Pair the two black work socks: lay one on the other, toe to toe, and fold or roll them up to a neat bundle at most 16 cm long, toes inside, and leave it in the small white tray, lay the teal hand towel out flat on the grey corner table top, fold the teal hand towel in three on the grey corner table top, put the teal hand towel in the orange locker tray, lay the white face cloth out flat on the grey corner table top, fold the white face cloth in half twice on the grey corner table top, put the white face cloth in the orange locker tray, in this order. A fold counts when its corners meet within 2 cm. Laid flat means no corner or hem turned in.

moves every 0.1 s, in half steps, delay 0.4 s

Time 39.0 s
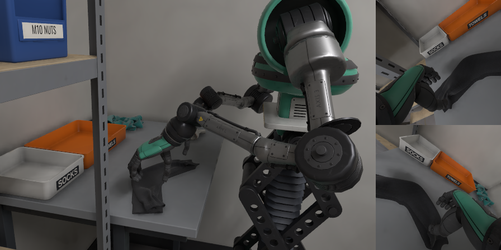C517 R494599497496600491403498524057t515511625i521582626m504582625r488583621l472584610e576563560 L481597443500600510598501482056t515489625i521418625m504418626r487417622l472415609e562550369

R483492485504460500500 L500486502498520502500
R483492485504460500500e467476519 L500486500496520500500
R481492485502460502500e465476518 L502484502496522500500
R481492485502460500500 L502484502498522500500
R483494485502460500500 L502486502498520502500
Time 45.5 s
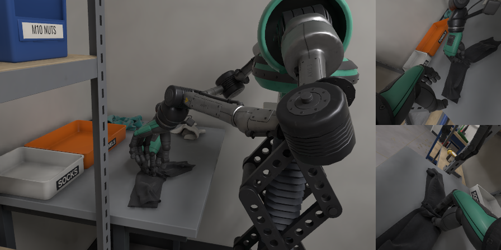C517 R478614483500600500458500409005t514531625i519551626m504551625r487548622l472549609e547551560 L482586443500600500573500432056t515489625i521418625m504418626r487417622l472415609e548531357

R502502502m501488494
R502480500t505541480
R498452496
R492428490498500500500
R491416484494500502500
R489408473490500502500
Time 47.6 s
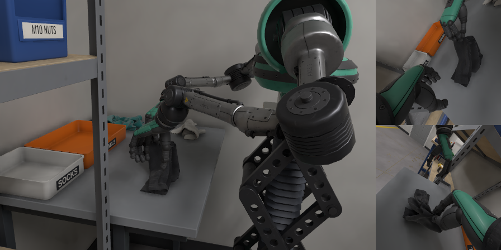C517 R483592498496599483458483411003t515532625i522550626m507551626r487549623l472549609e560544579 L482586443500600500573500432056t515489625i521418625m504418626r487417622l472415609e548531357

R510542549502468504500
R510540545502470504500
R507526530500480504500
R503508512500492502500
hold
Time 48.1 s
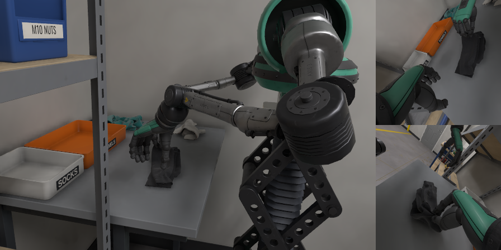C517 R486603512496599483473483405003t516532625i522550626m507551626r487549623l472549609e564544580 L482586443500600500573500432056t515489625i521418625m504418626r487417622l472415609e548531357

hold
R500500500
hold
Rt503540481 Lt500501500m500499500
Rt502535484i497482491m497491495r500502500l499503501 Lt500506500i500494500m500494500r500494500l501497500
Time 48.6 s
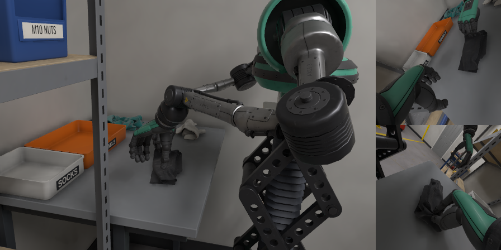C517 R487608518496598483487482402003t517533625i522551626m507551626r487548623l472549609e563545580 L482586443500600500573500432056t515489625i521418625m504418626r487417622l472415609e548531357

Rt500516494i499501499m498503498r500510500l498513502
Rt499493499i499517500m498517500r500519500l499521501
Rt499485500i499519500m500521500r500519500l501520500
Rt499482500i499519498m499518499r501512499l501511499
Rt499490500i500510499m499509499r500509499l502507499
Rt500497500i500503500m500502500l501505499
Rt500501500
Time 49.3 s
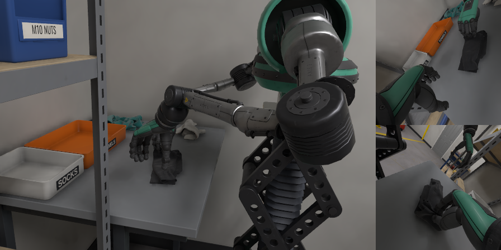C517 R487608518496598483487483402015t516532624i521562626m505562626r487563623l471565611e563545580 L482586443500600500573500432067t515494625i521412626m504412626r487411622l473412609e548531357

Ri500499500r500501500
hold
hold
hold
hold
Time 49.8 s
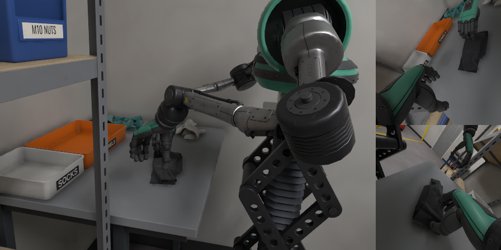C517 R487608518496598483487483402041t515519624i521575626m504575625r487575622l472577609e563545580 L482586443500600500573500432067t515494625i521412625m504412626r487411622l473412609e548531357

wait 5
R500480504 L500500502
R500448510500502500500 L500500504500502500500
R503436528502510498500 L501504520500512500500
R506450550504524496500 L504508546500526500500
R509466570506534496500e542458546 L503512564500536500500
R510472579506536494500e546454544 L503512572500540500500
R508472582506536494500e546452540 L505512572500542500500
R508474580506536494500 L505510572502542500500
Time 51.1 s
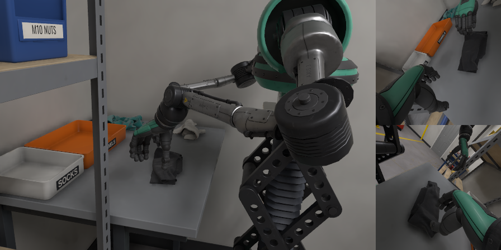C517 R488599522496599484482484403040t515519624i521574625m504575625r487575622l472577609e567540585 L482587446500600500569500428067t515494625i521412625m504412626r487411622l473412609e545534359

R508476580506536496500 L505512572502540498500
R510474581508536496500 L503512572502540498500
R508474582508536494500 L503512572500540500500
R510474581506536494500 L505512570500540500500
R508474580506536494500 L505512570502540500500
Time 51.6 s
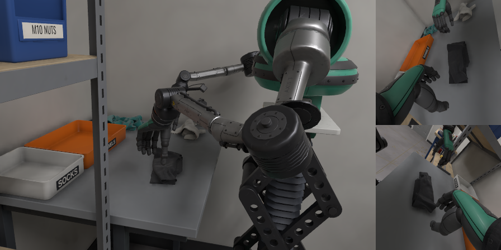C517 R490592542497600491452491413040t515519624i521574625m504575625r487575622l472577609e579528595 L483590464500600500539500408067t515494625i521412625m504412626r487411622l473412609e535545372

R510474581506536494500 L503512570502540500500
R505480560506528496500 L502508554502530500500
R503490528 L501502526500514500500
R502498504 L502500506
R502498498500500500500
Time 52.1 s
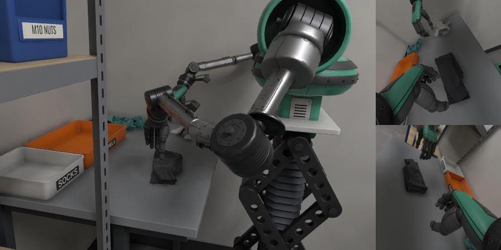C517 R492585562499600498426498433040t515519624i521574625m504575625r487575622l472577609e588516600 L484593483500600500505500400067t515494625i521412625m504412626r487411622l473412609e524552388

hold
R500500500
L507520518
L520550547
L527570557
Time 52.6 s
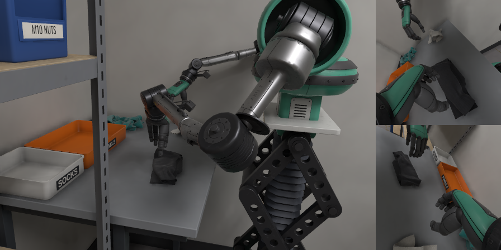C517 R493583568500600500420500440040t515519624i521574625m504575625r487575622l472577609e590513600 L485594488500600500495500400067t515494625i521412625m504412626r487411622l473412609e522552392

L522570547
L513564529
L505556512
L502540502
hold
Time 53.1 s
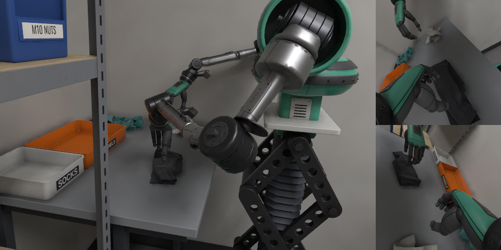C517 R493584568500600500420500440040t515519624i521574625m504575625r487575622l472577609e590513600 L488604496500600500495500400067t515494625i521412625m504412626r487411622l473412609e524557399

Lm499499500
Lm499498500
hold
Li500499500
Li500500499m500499501l499499500
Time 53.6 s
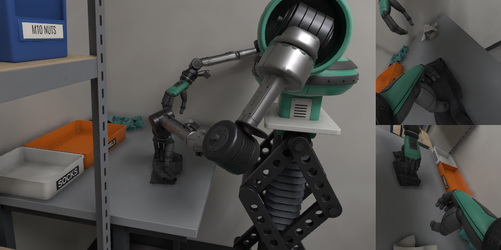C517 R493583568500600500420500440040t515519624i521574625m504575625r487575622l472577609e589513600 L490613499500600501495501400067t515495625i521412625m505413625r487411622l473412609e526559401

Lt500495500i500505500m500505501r500504500l499505500
L500506498i500506500
Li500506500m500505500r500505500l500505500
Lt500495500i500506500m500505500r500505500l500505500
Li500505500m500505500r500505500l500505500
Lt500495500i500505500m500505500r500505500l500505500
Lt500495500i500505500m500505500r500505500l500505500
Lt500495500i500505500m500504500r500505500l500505500
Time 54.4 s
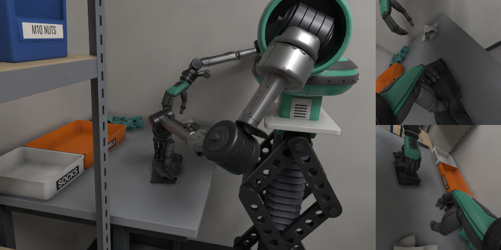C517 R493584568500600500420500440040t515519624i521574625m504575625r487575622l472577609e590513600 L489613499499600501495501400059t515492624i521417625m504417625r487416622l472418609e526559401

Lt500495500i500505500m500504500r500505500l500505500
Lt500495500i500504500m500504500r500506500l500505500
Lt500495500i500504500m500504500r500506500l500505500
Lt501495500i500504500m500504501r500506500l500505500
Lt501495500i500504500m500504501r500506500l500505500
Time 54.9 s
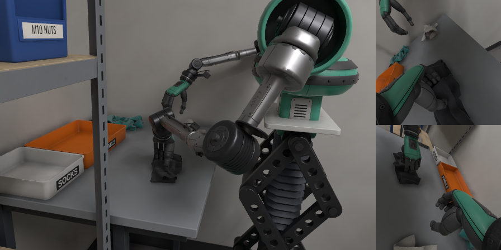C517 R493584568500600500420500440040t515519624i521574625m504575625r487575622l472577609e590513600 L489613499499600501495501400049t515487624i521423625m504423625r487423622l472426609e526559401

Lt500495500i500504500m500504500r500506500l500505500
Lt500494500i500504500m500505500r500506500l501505500
Lt500494500i500504500m500505500r500506500l501505500
Lt500494499i500504500m500504500r500506500l500505500
Lt500494499i500504500m500504500r500506500l500505500
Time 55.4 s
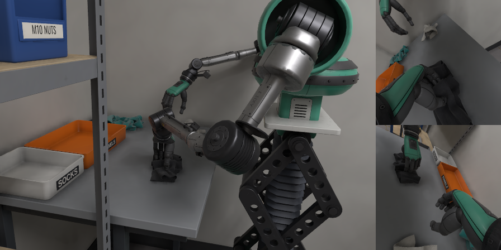C517 R493584568500600500420500440040t515519624i521574625m504575625r487575622l472577609e590513600 L489613499499600501495501400037t515481624i521428625m504429625r487433622l472434609e526559401

Lt500494500i500504500m500504500r500506499l500505500
Li500504500m500504500r500506499l500505500
Lt500495500i500504500m500504500r500506500l500505500
Lt500493499i500505500m500504500r500505500l500505500
Lt500492499i500505500m500504500r500506500l500504500
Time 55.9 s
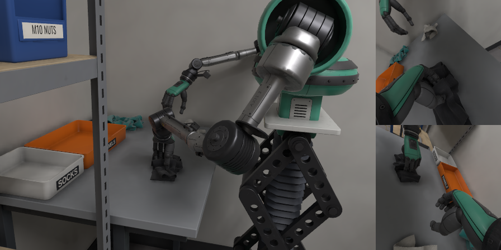C517 R493584568500600500420500440040t515519624i521574625m504575625r487575622l472577609e590513600 L489613499499600501495501400025t515474624i521433625m504435625r487442622l472442609e526559401

Lt500497500i500505500m500504501
Li500506499m500504500
Li500507500m500505500
Li500507500m500506500
Li500508499
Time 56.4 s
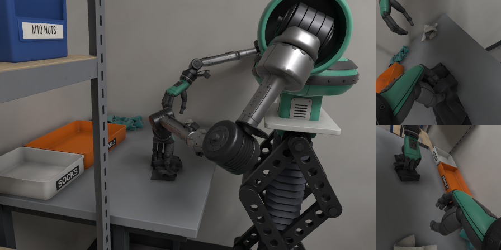C517 R493584568500600500420500440040t515519624i521574625m504575625r487575622l472577609e590513600 L489613499499600501495501400016t515471625i521438626m504441625r487451622l472450609e526559401

Li500509498m500507499
Lt501491499i500505499m500502499
Lt502475493i499511496m500505497
Lt504462486i499518492m501509495
Lt506455479i498523489m501512494
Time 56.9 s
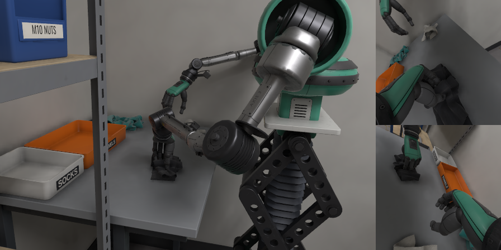C517 R493584568500600500420500440040t515519624i521574625m504575625r487575622l472577609e590513600 L489613500499600501495501400013t514474626i521444626m504446626r487452622l472451609e526559401

hold
Li493520490
Li496522489m501512494r502507496
Li496523489
hold
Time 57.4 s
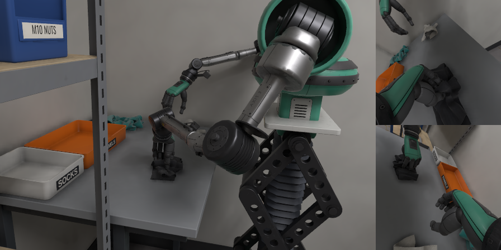C517 R493584568500600500420500440040t515519624i521574625m504575625r487575622l472577609e589513600 L489613499499600501495501400007t515470625i524447626m504448625r487451623l472451609e526559401

hold
Lr501504498
Lt505457479
hold
hold
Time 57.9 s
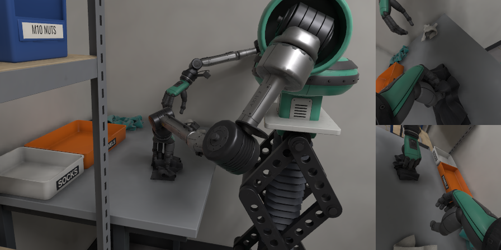C517 R493584568500600500420500440040t515519624i521574625m504575625r487575622l472577609e590513600 L489613499499600501495501400006t515469625i522447626m506449625r488453622l472451609e525559401

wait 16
R498498500 L502506498
Re502502502 Le500514498
Re504508504 L500506498e496526496
R500500500e504516504 Li497524489e494534494
Re506518504 Le492534494
R498496502e504518504 L500506498e492534494
R498500502e504516504 Lm499512494e492532496
Re502512502 Le494524496
R498500500 L500508498
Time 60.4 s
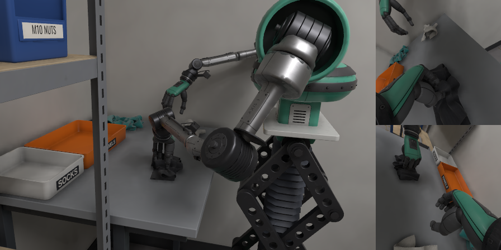C517 R493584568500600500420500440040t515519624i521574625m504575625r487575622l472577609e590515601 L490613499500600501495501400006t515469625i521447626m506449625r488453622l472451609e525563401

hold
hold
hold
Lt505457479
Li498524488
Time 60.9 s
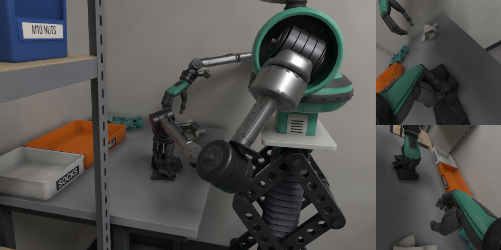C517 R493583568500600500420500440040t515519624i521574625m504575625r487575622l472577609e590519601 L490613499500600501495501400006t515469625i521447626m506449625r488453621l472451609e523569400

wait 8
L498480496
L496450494
L492430496
L492426496
L486426493500498500500
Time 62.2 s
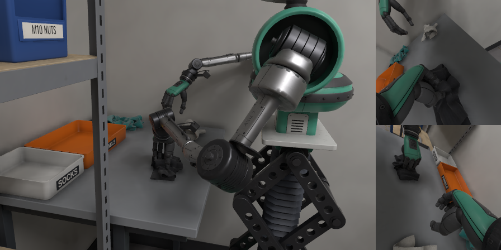C517 R493584568500600500420500440040t515519624i521574625m504575625r487575622l472577609e590519601 L490613499500600501495500400006t516469625i522447626m506449626r488453621l472451609e523569400

L478428489502494500500
L463430480506484500500
L451434474510474500500
L441436467512466501500
L436440465512464501500
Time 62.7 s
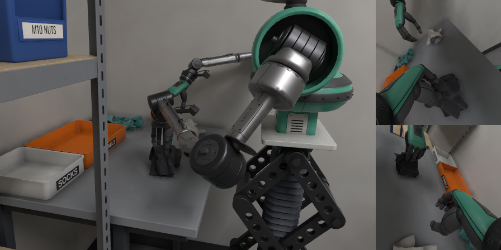C517 R493584568500600500420500440040t515519624i521574625m504575625r487575622l472577609e590518601 L488598498500600500495500400006t516469625i522446626m506448626r488453622l472451609e519566399

L434442463512466503500
L437446467510468502500
L461464478506478502500
hold
L498498500
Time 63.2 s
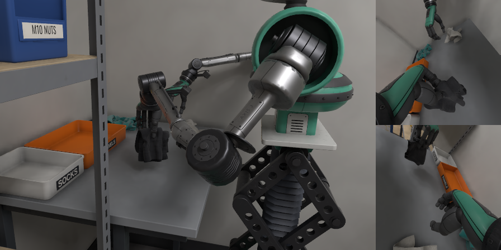C517 R493584568500600500420500440040t515519624i521574625m504575625r487575622l472577609e590518601 L475581491498600508517508402006t515469625i522446627m506448626r487453622l472451609e516562394

hold
hold
hold
hold
hold
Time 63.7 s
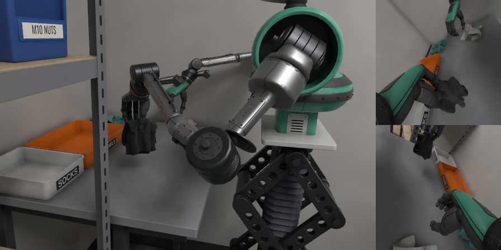C517 R493584568500600500420500440040t515519624i521574625m504575625r487575622l472577609e590518601 L466574487496599512532513406006t515468625i522446626m506448626r487452622l472451609e516560392

hold
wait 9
L459494488506484504500
L417490478510470506500
L393488471514462509500
L393488471514460511500
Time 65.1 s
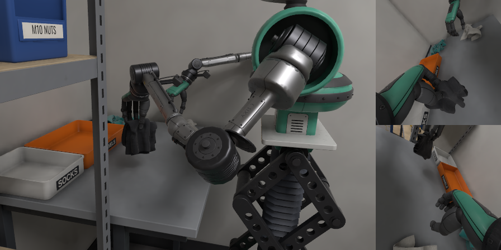C517 R493584568500600500420500440040t515519624i521574625m504575625r487575622l472577609e590519601 L466574487496599512532513406006t515468625i522446626m506448626r487452622l472451609e516560392

L393488471514460511500
L395488473512460511500
L393488473512460511500
L393488475513460513500
L391496479511462513500
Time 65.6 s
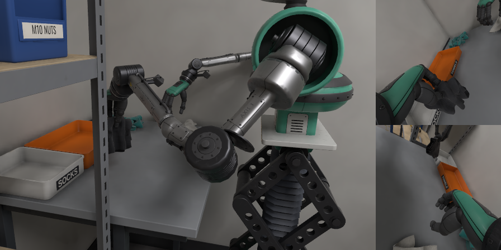C517 R493584568500600500420500440040t515519624i521574625m504575625r487575622l472577609e590519601 L442571481484597519557525422006t514468625i522446626m506447627r487452622l472451609e514560394

L391502485509462512500
L388514493507464512500
L386522499505466512500
L386528505505468512500
L388528505503468512500
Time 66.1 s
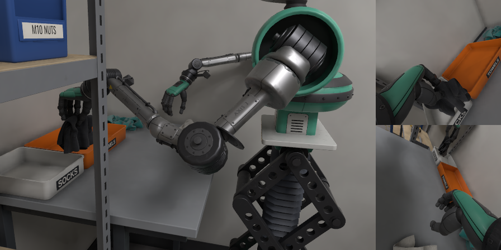C517 R493584568500600500420500440040t515519624i521574625m504575625r487575622l472577609e590518601 L416569476471593521575536444006t513468625i522447626m506447627r487451622l472451609e511559400

L398530505503470512500
L410530506503472512500
L432542507504478510500
L462558506502486506500t508458480
L492572500
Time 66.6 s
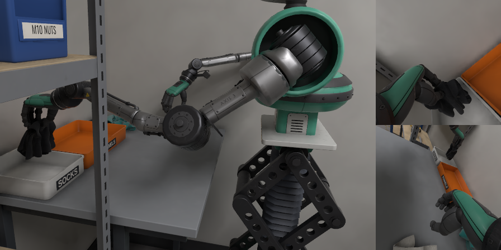C517 R493584568500600500420500440040t515519624i521574625m504575625r487575622l472577609e590518601 L384576476457589515584546471006t512468625i522447626m506447627r487451623l472451609e500552422

L516574495
L535568490
L547556486
L553544484498500500500
L551536484498500496500
